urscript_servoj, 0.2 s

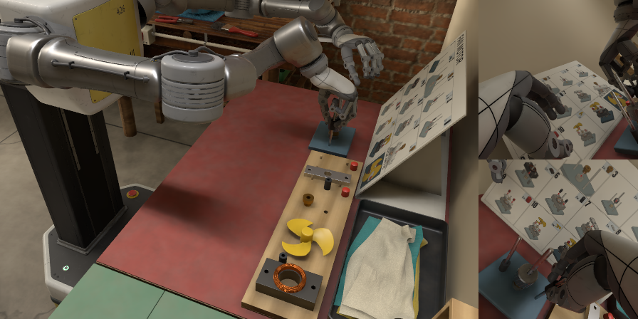R joints 92 25 -86 98 54 -74 90, 661 124 94, 0 0 -100, 98 18 0, 6, tips 17 39 134, 25 61 135, 6 60 135, -11 47 60. L joints 26 68 -18 102 124 -27 -43, 690 325 119, 45 -58 -69, -54 43 -72, 39, tips 14 -23 134, 25 -79 136, 7 -79 135, -11 -80 132. Torso joints 564. Base. Camera 785 -778 677, -30 72 -63, 92 39 1
servoj([1.6066, 0.4296, -1.4946, 1.7100, 0.9471, -1.2929, 1.5787]) # right
rq_move(241) # right
set_thumb([0.017, 0.039, 0.134]) # right
set_index([0.025, 0.061, 0.135]) # right
set_middle([0.006, 0.060, 0.135]) # right
set_ring([-0.011, 0.047, 0.060]) # right
servoj([0.4469, 1.1884, -0.3109, 1.7754, 2.1667, -0.4775, -0.7545]) # left
rq_move(158) # left
set_thumb([0.014, -0.023, 0.134]) # left
set_index([0.025, -0.079, 0.136]) # left
set_middle([0.007, -0.079, 0.135]) # left
set_ring([-0.011, -0.080, 0.132]) # left
set_torso([0.564])
set_base([0.000, 0.000, 0.0000])

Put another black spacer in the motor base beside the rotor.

servoj([1.5841, 0.4224, -1.5016, 1.7040, 0.9230, -1.2868, 1.5821]) # right
rq_move(255) # right
set_thumb([0.015, 0.047, 0.132]) # right
set_index([0.025, 0.058, 0.134]) # right
set_middle([0.006, 0.056, 0.134]) # right
set_base([0.000, 0.000, 0.0003])
